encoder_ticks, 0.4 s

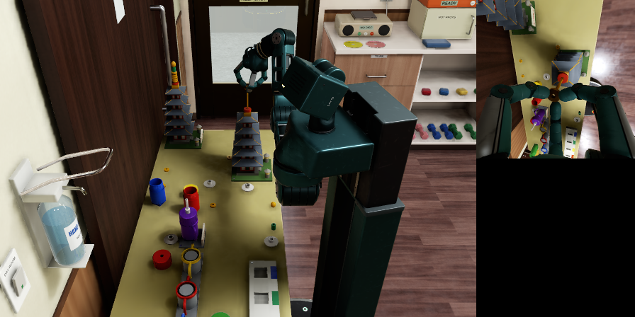R joints 102 85 68 48 -109 158, 71 -566 1094, 21 -15 -97, -69 68 -25, 17, tips 0 -20 138, 13 7 135, -14 8 135. Torso joints 445. Base. Camera 431 860 1808, -18 -80 -57, -97 23 -1
3212,3013,2819,2597,809,3841,17,0,-20,138,13,7,135,-14,8,135,445,0,0,2048

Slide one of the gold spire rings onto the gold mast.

3216,2969,2861,2604,813,3843,2,0,-12,132,10,2,132,-10,2,131,445,0,0,2048
